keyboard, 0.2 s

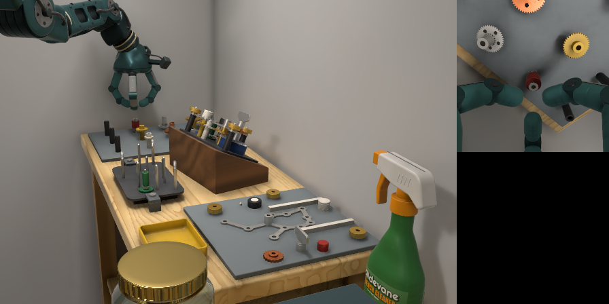R -231 309 1237, 0 100 0, -79 0 -61, 23, tips 0 -20 137, 17 10 137, -17 10 137. Base. Camera 379, 0 32 95, 100 -1 0

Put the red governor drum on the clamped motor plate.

> a1 f14 x4 thumb 0 3 -2 index -2 -2 -2 middle 4 -2 -2
